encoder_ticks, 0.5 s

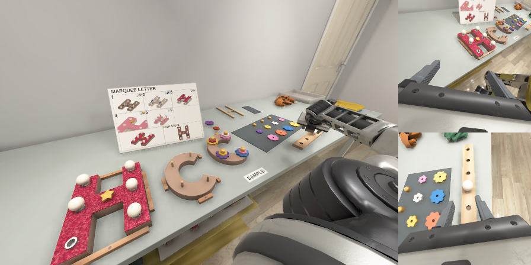R joints 101 120 -101 78 -136 59 61, 127 -850 77, 0 -74 -67, -100 0 0, 48. L joints 5 58 40 117 -66 97 -30, 348 326 221, 41 -72 -56, -87 -50 0, 110. Torso joints 286. Base. Head -44 32. Camera 104 -63 402, 61 -59 -52, -70 -72 0
3202,3409,897,2932,501,2717,2747,48,2109,2705,2504,3381,1292,3156,1712,110,286,0,0,2048,1546,2407

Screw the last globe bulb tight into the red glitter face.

3225,3363,856,2783,519,2614,2684,48,2105,2701,2505,3382,1289,3156,1709,110,289,0,0,2048,1545,2406
